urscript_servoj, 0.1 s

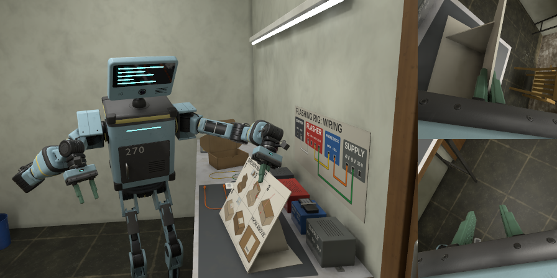R joints 55 56 -23 130 -117 94 29, 460 -286 200, 47 18 -86, 35 -94 0, 44. L joints 96 42 -56 56 -84 70 4, 703 332 230, 45 -52 -72, -18 -85 50, 3. Torso joints 457. Base. Camera 1612 -235 647, -91 36 -23, 38 92 -6
servoj([0.9659, 0.9852, -0.3963, 2.2731, -2.0495, 1.6348, 0.4980]) # right
rq_move(153) # right
servoj([1.6669, 0.7322, -0.9817, 0.9785, -1.4674, 1.2149, 0.0613]) # left
rq_move(248) # left
set_torso([0.457])
set_base([0.000, 0.000, 0.0000])

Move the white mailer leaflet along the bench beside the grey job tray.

servoj([0.9655, 0.9877, -0.3932, 2.2759, -2.0465, 1.6350, 0.4990]) # right
servoj([1.6955, 0.7387, -0.9797, 0.9957, -1.4722, 1.2312, 0.0849]) # left
rq_move(254) # left
set_base([0.000, 0.000, 0.0002])
